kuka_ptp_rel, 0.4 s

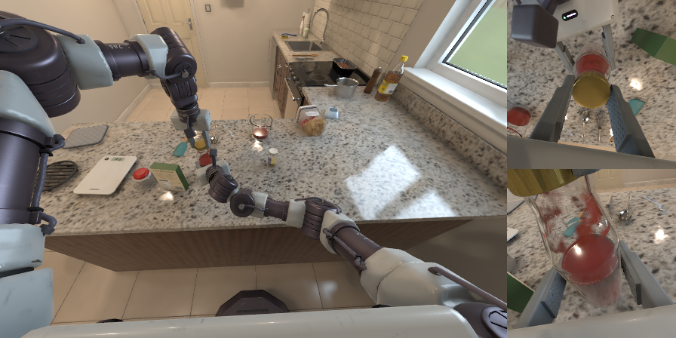R joints 47 3 -79 87 25 -51 -141, 633 174 97, 85 43 -31, 46 -89 3, 62. L joints 115 18 -119 74 -73 25 140, 614 168 190, 7 -2 -100, 9 100 -1, 43. Torso joints 798. Camera 136 -2 597, 66 -3 -75, -4 -100 0

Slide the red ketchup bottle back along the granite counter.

R: PTP_REL {A1 0.08, A2 -0.85, A3 -1.19, A4 -0.73, A5 3.17, A6 -1.06, A7 -0.80}
R: GRIP(52.7)
L: PTP_REL {A1 -0.64, A2 -0.03, A3 1.54, A4 -0.98, A5 -1.68, A6 -0.53, A7 14.44}
L: GRIP(33.8)
